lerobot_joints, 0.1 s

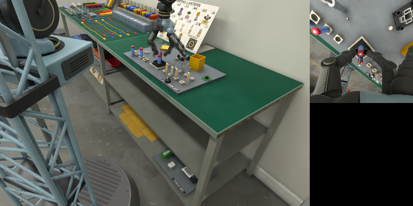R joints 7 39 -18 113 24 33 38, 617 -204 887, -2 4 -100, 18 -98 -5, 29, tips 0 -27 176, 30 126 155, 0 25 178, -30 126 155. Torso joints 536. Camera -335 -523 1288, 75 27 -60, 36 -93 2
{"j1.pos": 7.0, "j2.pos": 39.0, "j3.pos": -17.5, "j4.pos": 113.2, "j5.pos": 24.2, "j6.pos": 33.3, "j7.pos": 37.7, "grip.pos": 19, "thumb_x.pos": 0.0, "thumb_y.pos": -27.2, "thumb_z.pos": 175.5, "index_x.pos": 30.3, "index_y.pos": 126.3, "index_z.pos": 155.4, "middle_x.pos": 0.0, "middle_y.pos": 25.0, "middle_z.pos": 178.0, "ring_x.pos": -30.3, "ring_y.pos": 126.3, "ring_z.pos": 155.4, "t1.pos": 536.2}

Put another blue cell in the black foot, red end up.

{"j1.pos": 6.3, "j2.pos": 37.6, "j3.pos": -18.5, "j4.pos": 113.2, "j5.pos": 23.8, "j6.pos": 34.7, "j7.pos": 39.1, "grip.pos": 19, "thumb_x.pos": 0.0, "thumb_y.pos": -27.5, "thumb_z.pos": 175.7, "index_x.pos": 30.3, "index_y.pos": 125.8, "index_z.pos": 154.9, "middle_x.pos": 0.0, "middle_y.pos": 24.9, "middle_z.pos": 178.1, "ring_x.pos": -30.3, "ring_y.pos": 125.8, "ring_z.pos": 154.9, "t1.pos": 536.2}
